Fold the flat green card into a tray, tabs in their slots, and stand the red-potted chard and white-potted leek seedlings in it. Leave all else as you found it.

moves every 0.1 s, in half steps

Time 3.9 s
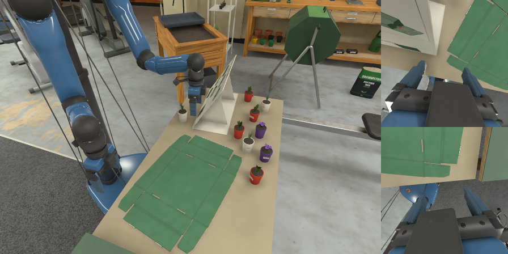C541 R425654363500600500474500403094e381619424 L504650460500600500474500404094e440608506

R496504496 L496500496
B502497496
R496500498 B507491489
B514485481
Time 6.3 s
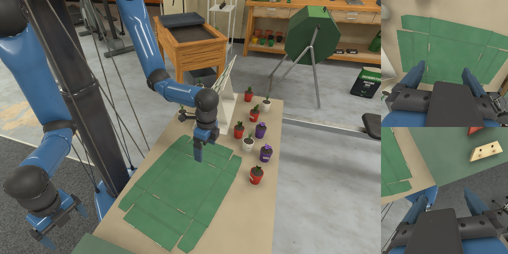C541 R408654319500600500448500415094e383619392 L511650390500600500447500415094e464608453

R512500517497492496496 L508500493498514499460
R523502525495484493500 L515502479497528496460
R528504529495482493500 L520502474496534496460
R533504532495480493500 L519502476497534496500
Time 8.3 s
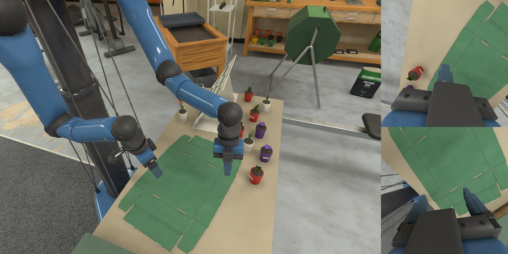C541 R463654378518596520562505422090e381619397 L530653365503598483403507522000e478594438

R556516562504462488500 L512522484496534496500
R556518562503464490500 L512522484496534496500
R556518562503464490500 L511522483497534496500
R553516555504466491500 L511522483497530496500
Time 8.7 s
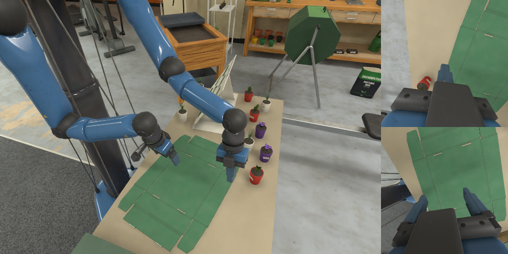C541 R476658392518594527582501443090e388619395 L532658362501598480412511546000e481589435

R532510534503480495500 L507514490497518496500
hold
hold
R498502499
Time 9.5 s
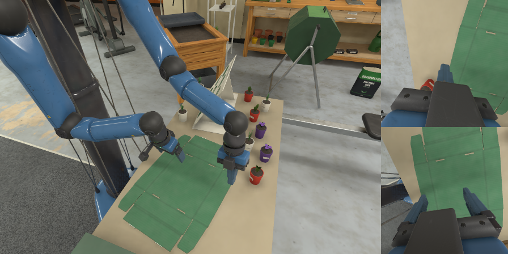C541 R479659394518594529585500447090e391619394 L533659361501598479414512550000e482587434

hold
hold
R500502500500498500500
hold
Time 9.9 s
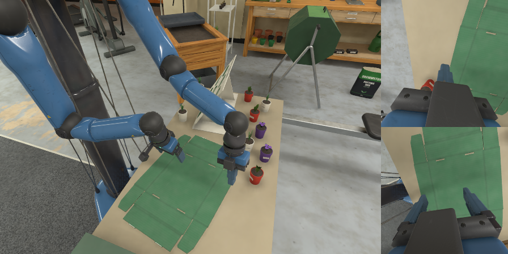C541 R478659394518594529585500448090e391619394 L533659361501598479414512550000e483587434

R500506500 L500506500
R500518500e500516500 L500518500e502514501
R500534500e500532500 L500534500e502532501
R500546500e500542500 L500546500e503540499
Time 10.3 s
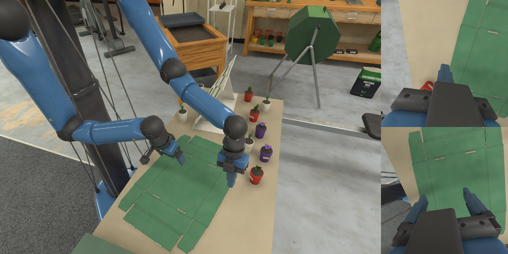C541 R478664394518594529585500448090e391622394 L533664361501598479414512550000e483590434

R500550500e500542500 L501552498e504536497
R500550500e500540500 L501550498e503536499
R500542500e500540500 L501542498e500538500
R500540500e500540500 L500540500e500540500
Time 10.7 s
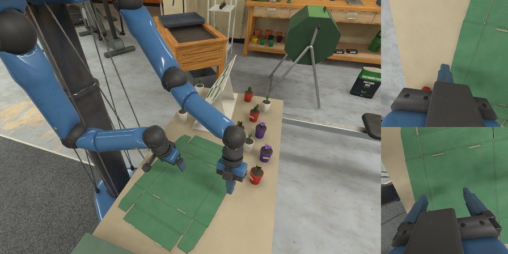C541 R479674394518594529585500448090e391631394 L533674361501598479414512550000e483598433

R499540502e500540500 L500538500e499540502
R499540502e500540500 L500538500e499540502
R500538500e500540500 L500538500e499540502
R500528500e503538499 L500530500e498542504
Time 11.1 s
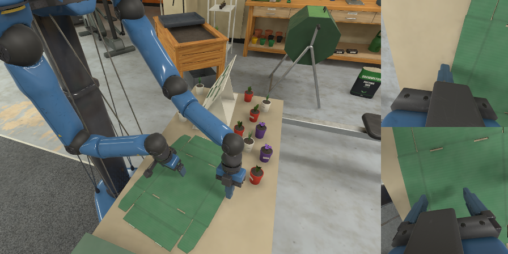C541 R478682394518594529585500448090e391639394 L533682361501598479414512550000e483607434

R500514500e503526499 L501516498e499530502
hold
hold
hold
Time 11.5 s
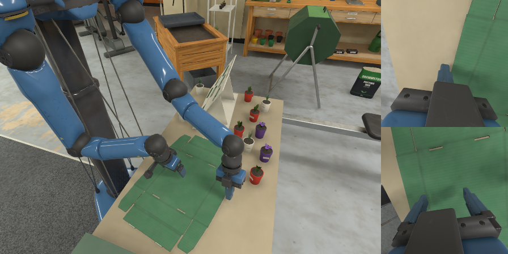C541 R479682394518594529585500448090e391643394 L533683361501598479414512550000e483611434

hold
R501526498 L499526502
R502546496 L496544503
R499548497 L494540504
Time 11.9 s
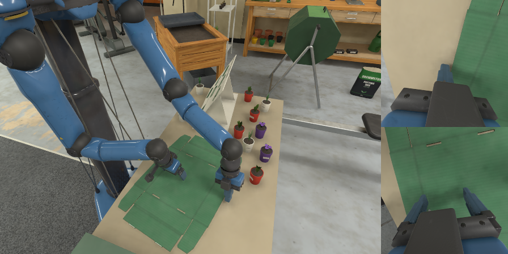C541 R479687394518594529585500448090e391643394 L532688361501598479414512550000e483610433

R499536497 L492524503
R498524499 L487514504
L487506507499500502500
L493496505
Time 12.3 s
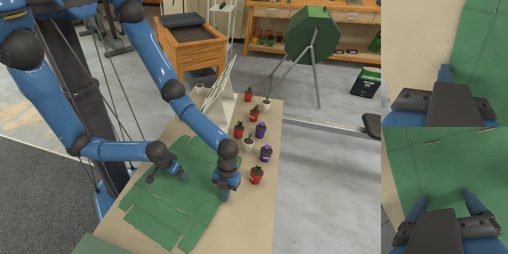C541 R479689394518594529585500448090e391643394 L530690362502598478414513550000e481613435

L494494504
L501504498
L506518496
L501516498
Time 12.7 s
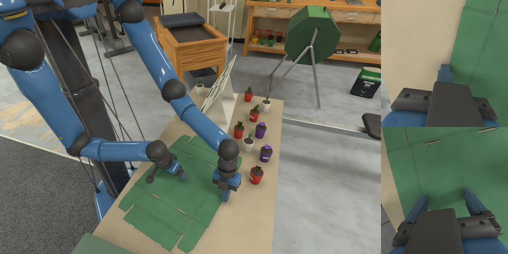C541 R479689394518594529585500448090e391643394 L530690362501598478414512550000e482612435

L494506504
L490494506
L489482508
L487478509
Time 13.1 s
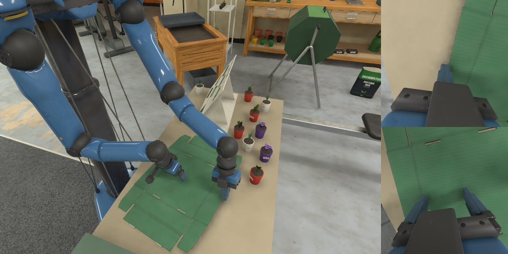C541 R479689394518594530585500448090e391643394 L530686363502597477415514550000e480615437

R498524499 L481478511
L478478513
L474478516
L468482520
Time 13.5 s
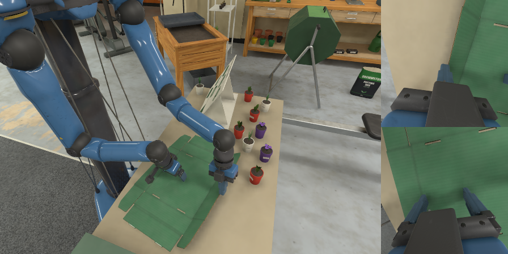C541 R479689394518594530585500448090e391643394 L526680365503597477415514550000e476620440

L464486522
L455498527
L449508530
L448520532
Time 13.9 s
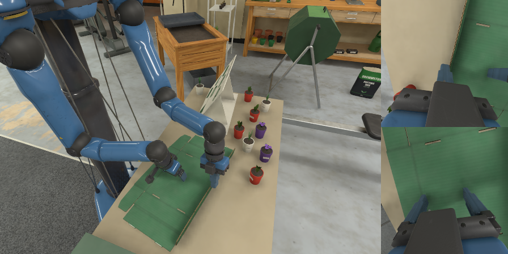C541 R479689394518594529585500448090e391643394 L518676370502597478415514550000e470626446

L452528530
L464524522503500504500
L471528517
L478530513
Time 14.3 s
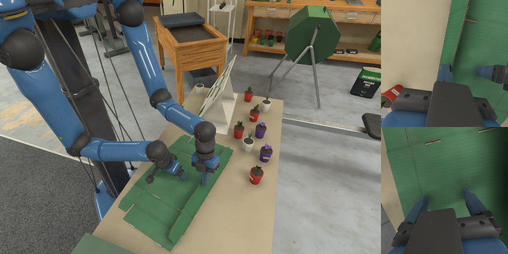C541 R479689394518594529585500448090e391643394 L511679374502598478415513550000e464631451

L484522510501500503540
L500478500502500501540
L514438494501500503540
L529448501496502513540
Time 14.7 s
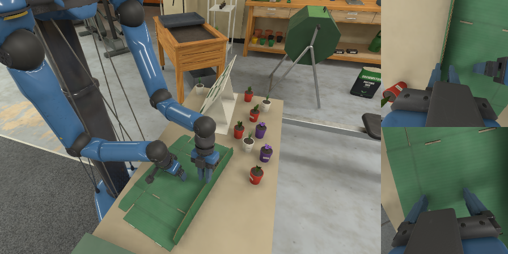C541 R479689394518594530585500448090e391643394 L511672374500597478415512551028e464631451

L539484511493504523540
L546502516491504527539
L543504517491504527531
L526502511
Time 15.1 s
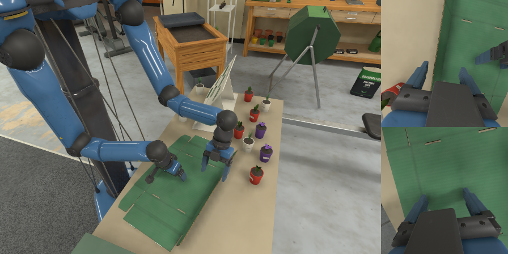C541 R479689394518594529585500448090e391643394 L520671378481594472415498553080e474627451

L511502501497502505500
hold
L501512498
L503546499502500501500
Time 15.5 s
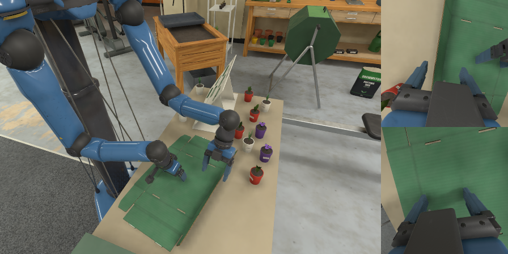C541 R479689394518594530585500448090e391643394 L520673378480594471416498553080e476627451

L503582499
L501584498502500501500
L495564502
L478530513499498497500
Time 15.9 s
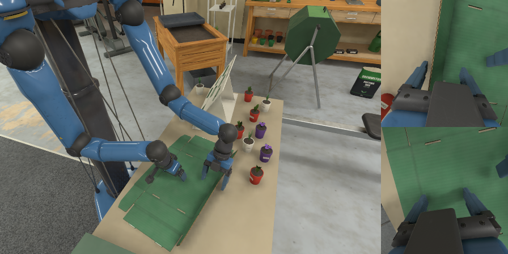C541 R479689394518594530585500448090e391643394 L518687379479594473416497553080e475627451

L461504525496498494500
L465496521495498493500
L479504512496498494500
L494520504496496494500
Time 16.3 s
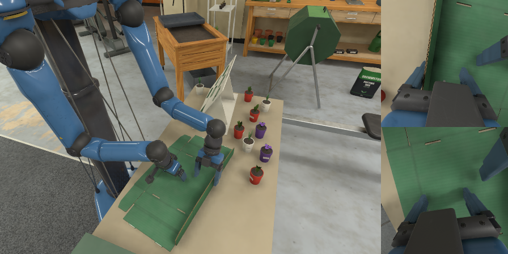C541 R479689394518594529585500448090e391643394 L512687383485594469415504552080e466634459

R496520500499502502460 L500534500496496496500
R486498506496502503460 L501530498
R471476519496500504460 L501524498
R451474531494500504500
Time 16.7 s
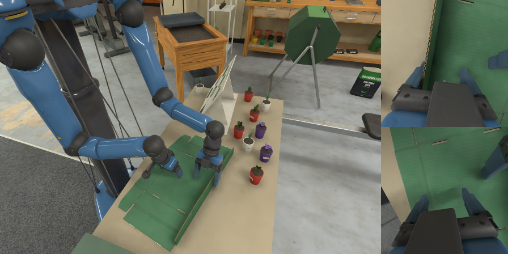C541 R474685397517595527585500447077e388643395 L512689383485594468414504551081e465634460

R429492543492500507460
R420502549490500511460
R417504550490498511460
R420506549491498509460 L501524498498500495500
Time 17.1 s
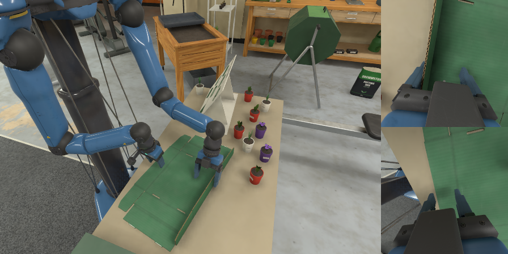C541 R456685408510598519585501448047e373643396 L512689383485594468414504551081e466634459

R426506546491500509460
R455504527495500506460
R486504506
hold
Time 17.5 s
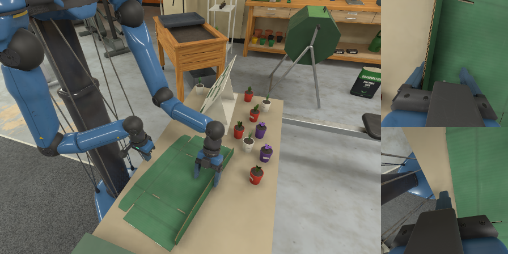C541 R447685413508599515585502448000e365642394 L512689383485594469414504551081e466634459

hold
hold
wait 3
R504504500
hold
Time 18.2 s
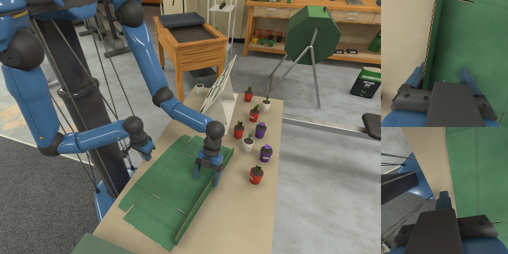C541 R448685413507598516585502448000e366642394 L512689383485594469414504551081e466634459

hold
R504504497
hold
R504506497502500501500
R504518496503500504500
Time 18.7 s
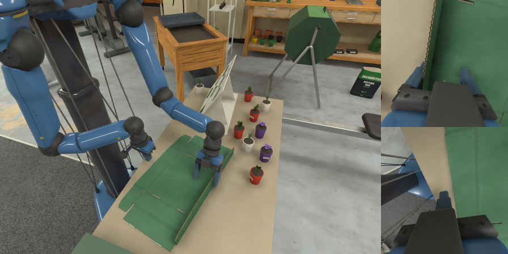C541 R448686413507598516585503448000e366642394 L512689383485594469414504551081e466634459

R507528495503498504500
R512528495501498503500
R513522491
R516512490
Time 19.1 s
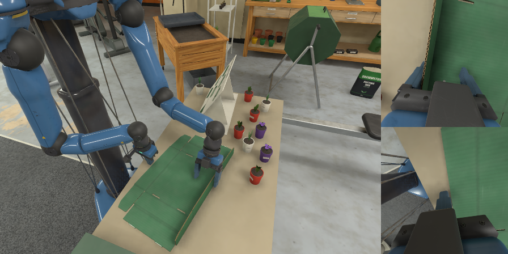C541 R450690412505598517586505448000e368642395 L512689383485594469414504551080e466634459

R517504488
R516498490
R509490496
R503498499
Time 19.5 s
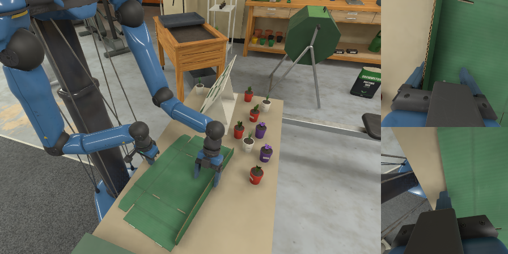C541 R451689411504598517586505448000e370642395 L512689383485594468414504551080e466634459

R496512503
R502514501
R510506494
R515494492
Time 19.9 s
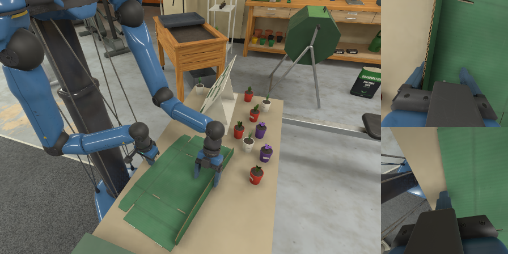C541 R451690411504598517586505448000e369642395 L512689383486594468414504551080e466634459

R513480491
R518472491498502495500
R521472490496502491500
R523470489493502487500
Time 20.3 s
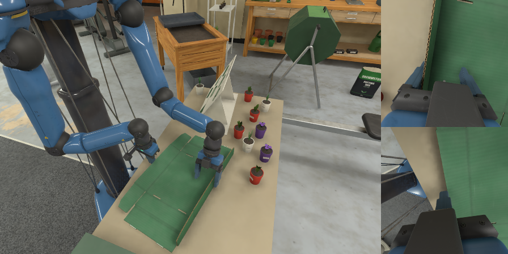C541 R453685409507599515585502448000e371642395 L512689383486594468414505551080e466634459

R529468486492502485500 L497524501
R536472482491504482500
R541476480490504479500
R548486475492502485500
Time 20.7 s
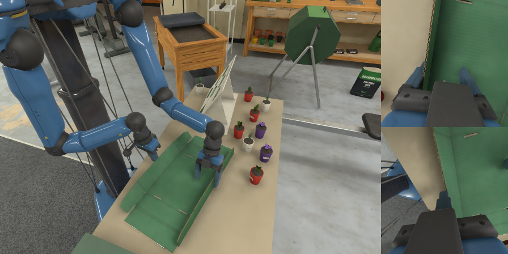C541 R457679407517598509584491446000e371642395 L513689383487594468414505551080e466634459

R555498470
R556510468501500498500
R550518471504498502500
R544524475504498509500
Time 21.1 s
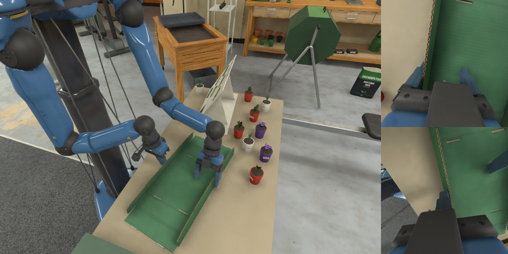C541 R468679400517598510584491446000e379643396 L513689383486594468414505551080e466634459

R538530478508498515500
R529532483509498513500
R518526487507498508500
R504496497498500499500
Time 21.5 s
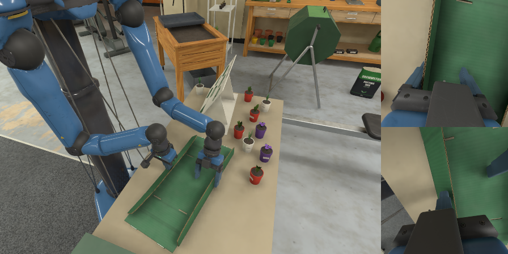C541 R473682398509598515585500447000e390643395 L513689383486594468414505551080e466634459

R494468504492502489500
R491450504491502482500
R491448504491504482500
R496468503494502490500
